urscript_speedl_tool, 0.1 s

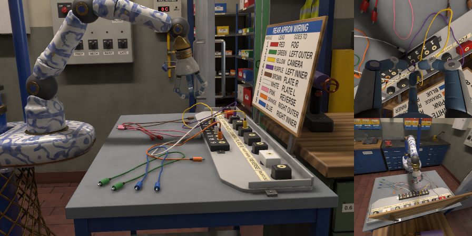R 51 199 1223, 18 97 15, 84 -23 49, 24, tips 0 -20 133, 17 10 133, -17 10 133. Base. Camera 1203, -1 22 97, 100 3 0

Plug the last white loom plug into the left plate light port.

speedl(in_tool([-0.017, -0.059, 0.004, 0.26, 0.06, -1.67]), a=5)
rq_move(211)
set_thumb([0.000, 0.000, 0.000])
set_index([0.000, 0.000, 0.000])
set_middle([0.000, 0.000, 0.000])
set_base([0.000, 0.000, 0.00])
